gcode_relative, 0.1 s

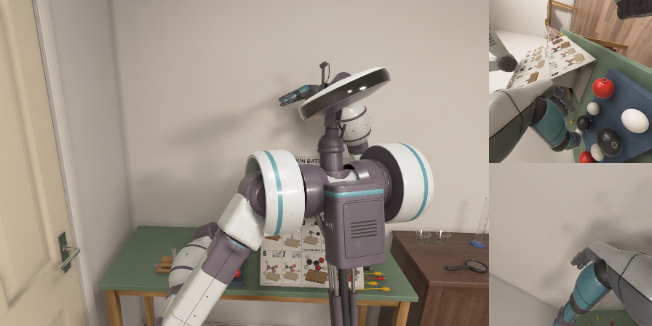R 619 -55 710, 24 89 -38, 94 -31 -13, 119, tips 21 -14 152, 30 130 154, 6 130 155. L 489 174 89, 73 -16 -66, 22 97 2, 49, tips 22 -24 154, 34 -92 155, 9 -93 154. Base. Camera -762 471 926, 92 -24 -32, -25 -97 1

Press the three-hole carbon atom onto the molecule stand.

T2 G91 G1 X1.9 Y-0.8 Z-3.8 A0.0 B-0.3 C0.3 S48.6
